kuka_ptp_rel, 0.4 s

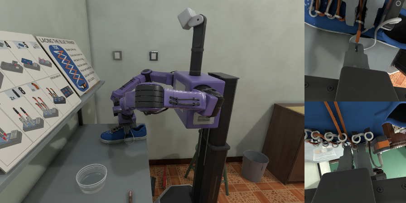R joints 93 50 69 100 -20 -63 119, 451 -72 114, -25 73 -64, -97 -24 10, 12. L joints 106 27 64 112 -71 -55 19, 434 -14 92, 8 -33 -94, -97 -23 0, 2. Torso joints 738. Base. Camera 379 862 567, -11 -94 -31, -99 10 2

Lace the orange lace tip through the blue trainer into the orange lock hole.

R: PTP_REL {A1 -0.16, A2 0.05, A3 -0.02, A4 -0.02, A5 -0.05, A6 0.07, A7 -0.20}
L: PTP_REL {A1 2.41, A2 7.45, A3 -1.41, A4 5.75, A5 -0.14, A6 -1.93, A7 -1.44}
L: GRIP(0.0)
SET_torso({t1 1.3})
